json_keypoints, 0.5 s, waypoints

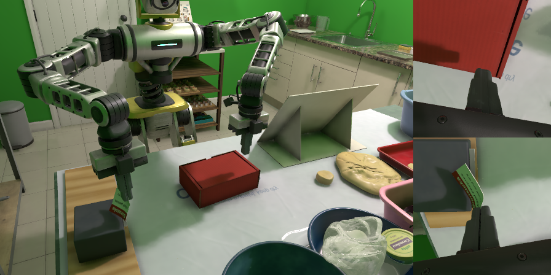R 563 -300 154, 11 3 -99, -9 100 2, 0. L 507 84 142, 0 0 -100, 0 100 0, 0. Base. Camera 1112 -415 606, -75 45 -48, 49 87 3
{"right": {"points": [549.5, -304.5, 273.0, 563.6, -310.4, 153.5, 561.9, -290.5, 154.0]}, "left": {"points": [507.9, 83.9, 261.6, 507.5, 93.7, 141.6, 507.5, 73.7, 141.6]}, "base": [0.0, 0.0, 0.000]}

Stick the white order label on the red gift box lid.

{"right": {"points": [466.6, -160.8, 263.5, 524.8, -187.5, 161.5, 514.5, -172.0, 153.5]}, "left": {"points": [507.8, 83.9, 261.8, 507.4, 93.9, 141.8, 507.4, 73.5, 141.8]}, "base": [-0.2, -0.1, 0.000]}
